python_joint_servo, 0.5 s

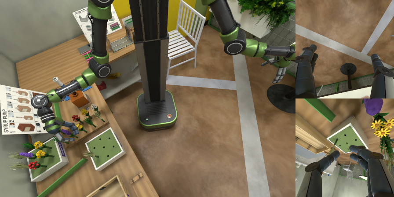R joints 56 16 82 -120 78 -42, 492 -531 215, 33 45 -83, -94 16 -29, 23, tips 0 -21 145, 12 19 147, -12 20 147. L joints 65 32 64 -38 -110 -74, 253 740 191, 0 0 -100, -100 0 0, 126, tips 0 75 145, 12 -74 147, -12 -74 147. Torso joints 799. Base. Camera 751 -83 942, -51 0 -86, 13 99 -8
right.servo_j([0.977, 0.274, 1.435, -2.090, 1.353, -0.732])
right.gripper.move(0.023)
right.move_thumb(0.000, -0.021, 0.145)
right.move_index(0.012, 0.019, 0.147)
right.move_middle(-0.012, 0.020, 0.147)
left.servo_j([1.134, 0.551, 1.111, -0.667, -1.919, -1.286])
left.gripper.move(0.126)
left.move_thumb(0.000, 0.075, 0.145)
left.move_index(0.012, -0.074, 0.147)
left.move_middle(-0.012, -0.074, 0.147)
torso.move(0.799)
base.move(0.000, 0.000, 0.000)

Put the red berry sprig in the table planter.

right.servo_j([1.273, 0.302, 1.422, -2.033, 1.630, -0.838])
right.move_middle(-0.012, 0.021, 0.147)
left.servo_j([1.133, 0.551, 1.110, -0.668, -1.919, -1.285])
